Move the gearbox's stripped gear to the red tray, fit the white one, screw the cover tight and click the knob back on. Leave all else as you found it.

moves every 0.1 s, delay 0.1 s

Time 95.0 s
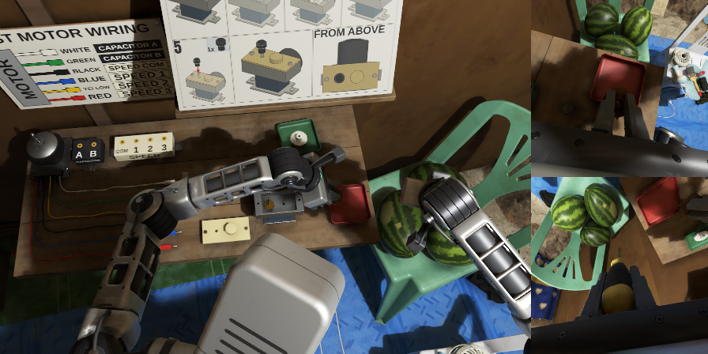C566 R577715335516588544404504526029e609688255 L543753350556582506512500401014e441724328

L526523503
L512522501
L502516501
L499508500
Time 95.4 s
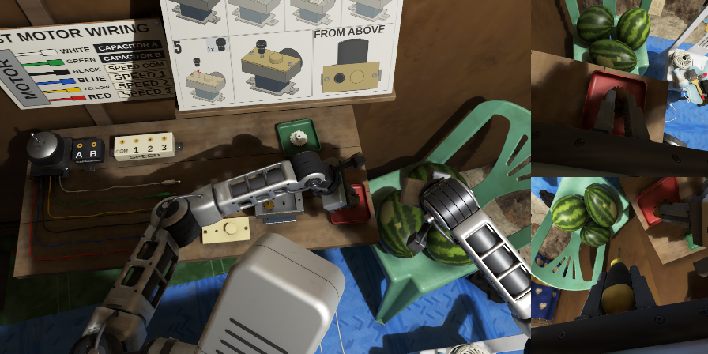C566 R577715335516588544404504526029e609688255 L552762351557582505509500400014e453726325

hold
hold
hold
L499504500500501500500
L499508500
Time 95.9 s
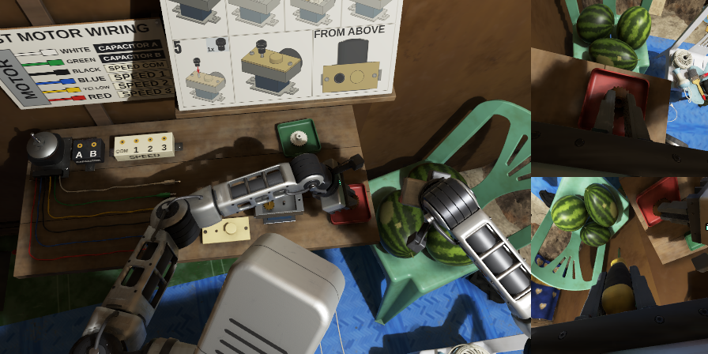C566 R577715335516588544404504526029e609688255 L552763351557582505509500400014e453727324

L499511500
L499511500
L499511500
L499509500
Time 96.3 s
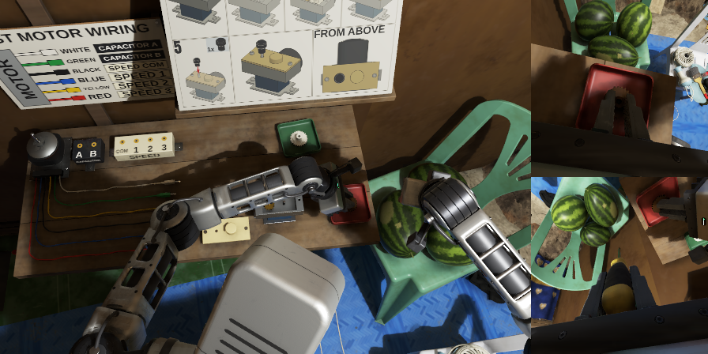C566 R577715335516588544404504526029e609688255 L551768351557582505508500400014e453729324

hold
L500501501
hold
hold
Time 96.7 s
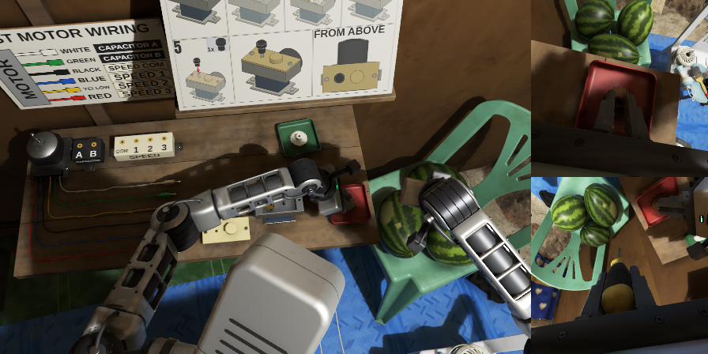C566 R577715335516588544404504526029e609688255 L551770351557582505509500400014e452731323

L500500499500500500516
hold
L500500500
hold
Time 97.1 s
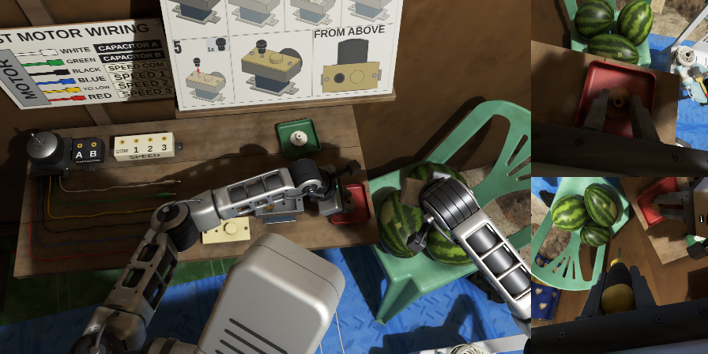C566 R577715335516588544404504526029e609688255 L551770351557582505509500400030e452731323

L500498500
L499490500
L496482502501499500500
L489479512501495499500
L482481525501489498500
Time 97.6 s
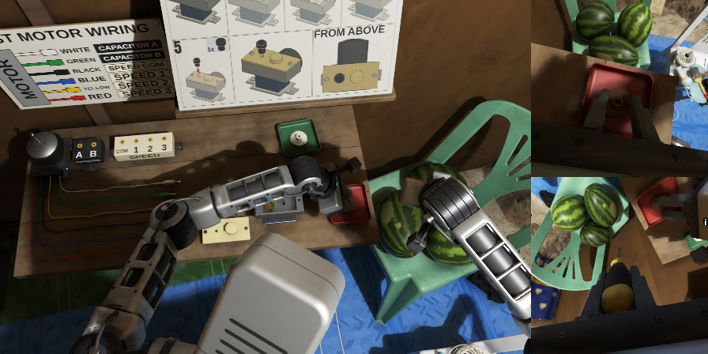C566 R577715335516588544404504526029e609688255 L551766351557582505509500400030e452729324

L476488537501484498500
L472496543501481498500
L471501544501480497500
L472503542502481497500
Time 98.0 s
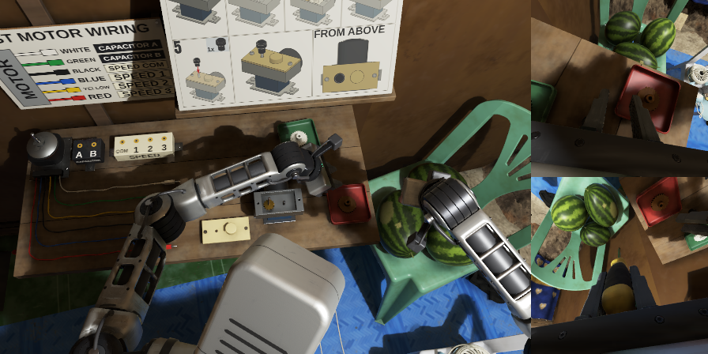C566 R577715335516588544404504526029e609688255 L541760366557580519531501405030e444726327

L474504539502482497500
L475504537501484497500
L476505535501485497500
L478505533501485497500
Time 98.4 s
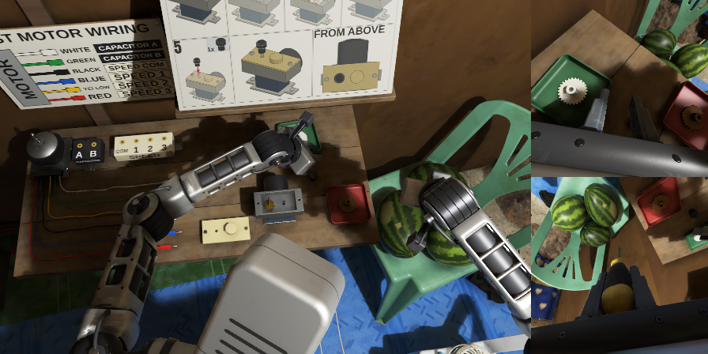C566 R577715335516588544404504526029e609688255 L529762384553577536555501417030e438727327

L481504527501488498500
L486503520502491499500
L492502511501494499500
hold
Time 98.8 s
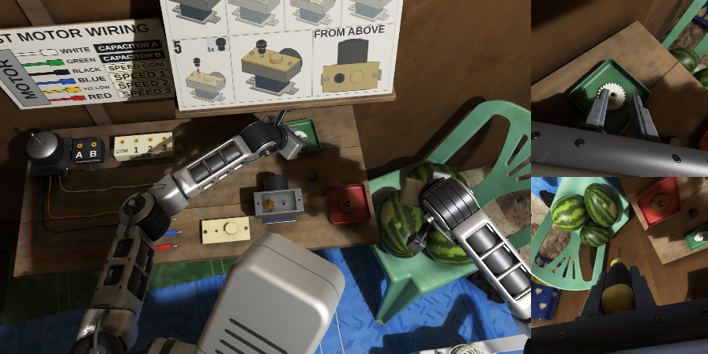C566 R577715335516588544404504526029e609688255 L521763396548574546570500428030e437727327

hold
L500500500
hold
L501503501499501502500
L503507503497501504500
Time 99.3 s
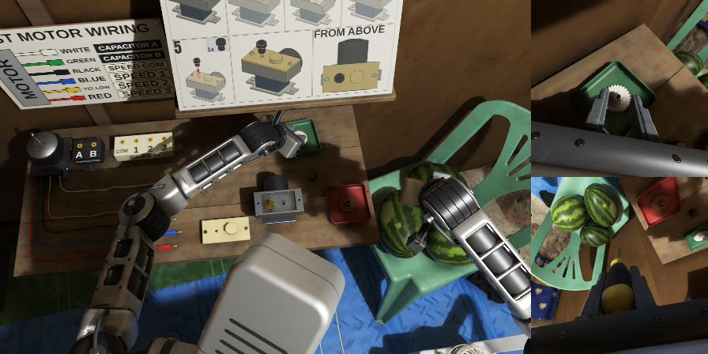C566 R577715335516588544404504526029e609688255 L520764397547574547571500430030e437728327

L505510504496500504500
L504511504496500504500
L503510503496500504500
L502507503497500504500
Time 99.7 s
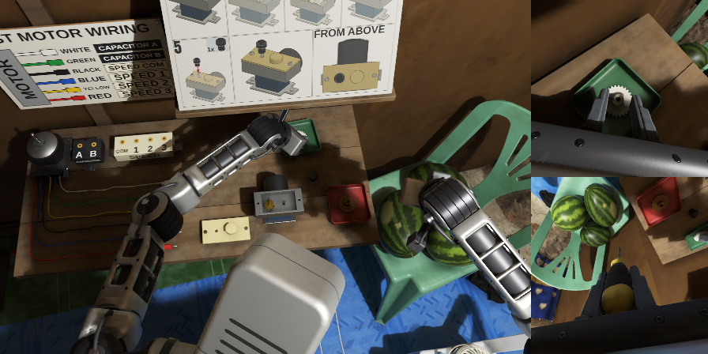C566 R577715335516588544404504526029e609688255 L522768398543580542570500429030e444726327

L501503501498500502500
hold
hold
L500500500500500500470
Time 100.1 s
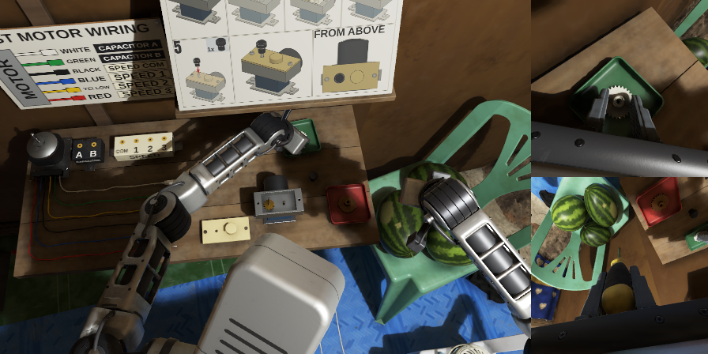C566 R577715335516588544404504526029e609688255 L522769399541582540570500429030e448724326

hold
hold
hold
L500499500
L500493500
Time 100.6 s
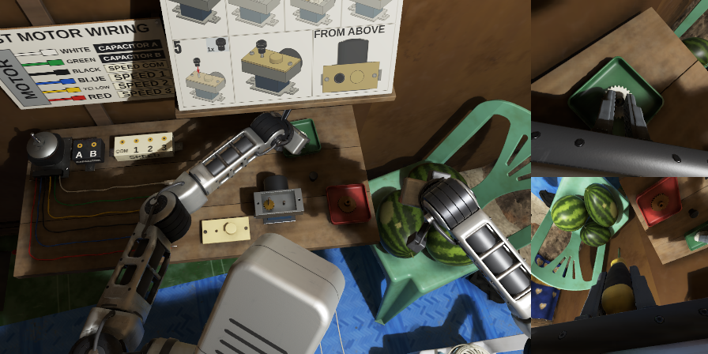C566 R577715335516588544404504526029e609688255 L522769399541582540570500429014e448724326

L500486499
L498480488501501497500
L497478477502503493500
L495480467501504490500
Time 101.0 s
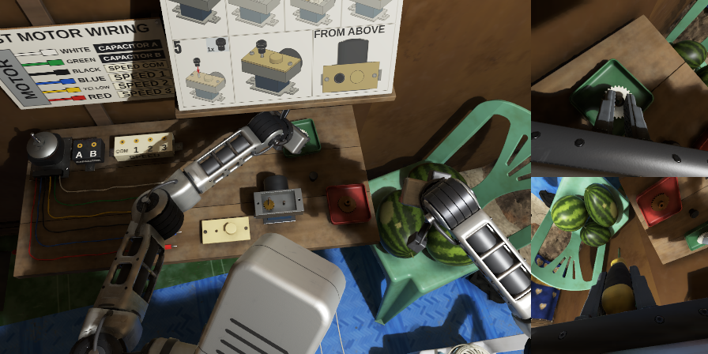C566 R577715335515588544404504526029e609688255 L522763395544580541570499428014e444723328

L495481461501505489500
L495482459502505489500e461516494
L494483458501506491500e466514492
L493484458501509495500
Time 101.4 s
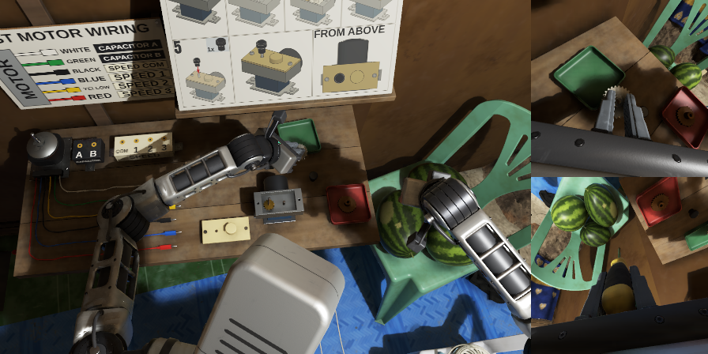C566 R577715335515588544404504526029e609688255 L520755379558571539564490424014e426729327

L492485458501512498500
L491488459501515503500
L490491462501516508500
L491493467500517511500
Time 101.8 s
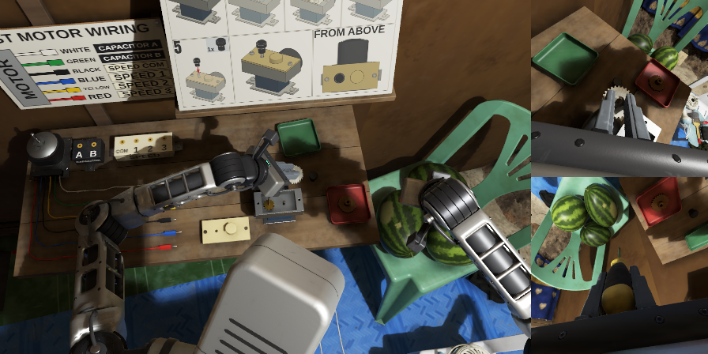C566 R577715335516588544404504526029e609688255 L516749361564571529548492413014e415730325

L491496471500516512500
L492503476501514511500
L494510482501511508500
L496513490500506505500
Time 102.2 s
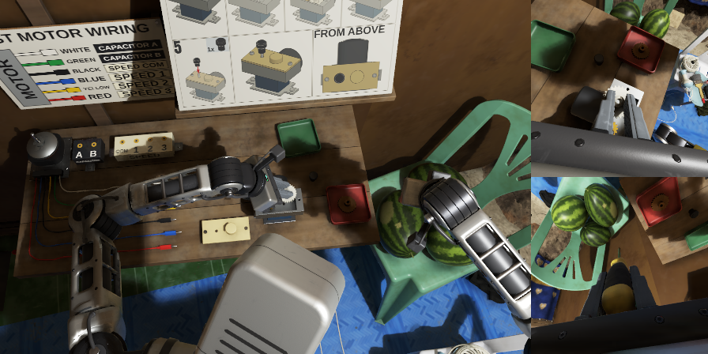C566 R577715335516588544404504526029e609688255 L512748349557580517529500404014e413726326

L498513497
L500508500
hold
hold
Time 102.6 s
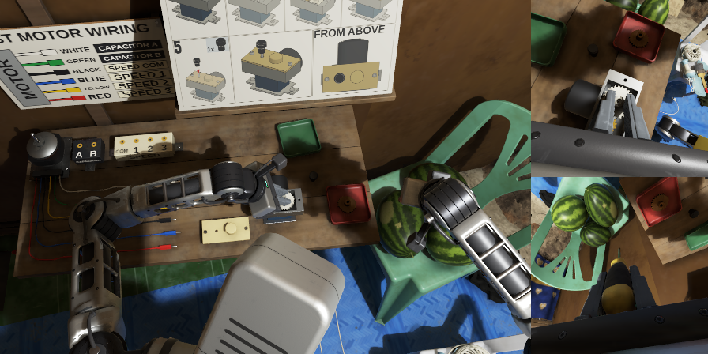C566 R577715335516588544404504526029e609688255 L511753348555582515526500403014e413727325

hold
L500501500
L500503501
L500504501
L500505500
L500505500
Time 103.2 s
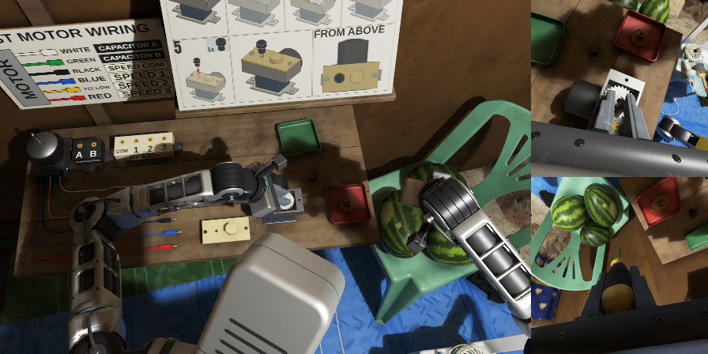C566 R577715335516588544404504526029e609688255 L511754348555582515526500403014e413727325

L500506500
L500505500
L500505500
L500505500
